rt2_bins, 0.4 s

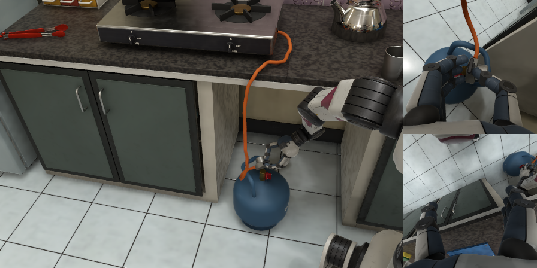R 455 68 933, 0 0 -100, 0 100 0, 126, tips 0 -75 145, 23 74 147, 0 74 147, -23 74 147. L 477 601 366, -49 54 -68, 41 83 37, 17, tips 0 13 138, 23 -12 143, 0 -22 144, -23 -15 143. Camera -555 130 1527, 59 46 -66, 58 -81 -6

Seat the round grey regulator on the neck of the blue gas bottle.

0 128 128 128 128 128 128 0 128 128 128 128 128 128 128 128 128 128 128 128 127 129 128 120 134 117 255 128 125 129 128 136 128 128 134 129 128 134 128
